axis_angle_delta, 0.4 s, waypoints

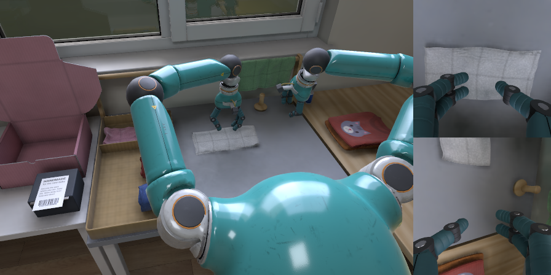R 534 -201 140, 38 -1 -93, 93 -1 38, 39, tips 0 -29 146, 12 28 147, -12 28 147. L 549 22 78, 0 0 -100, 2 100 0, 38, tips 0 28 145, 12 -27 146, -12 -27 146. Base. Camera -226 253 721, 74 -15 -65, -20 -98 0

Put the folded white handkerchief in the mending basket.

right position: 0.0 0.0 0.0; gripper: 3.9; thumb: 0.0 0.0 0.0; index: 0.0 0.0 0.0; middle: 0.0 0.0 0.0
left position: 1.3 -0.6 -6.0; rotation: -0.13 0.12 -0.98 1.1; gripper: 3.7; thumb: 0.0 0.0 0.0; index: 0.0 0.2 0.0; middle: 0.0 0.0 0.0
base: 0.0 0.0 0.0
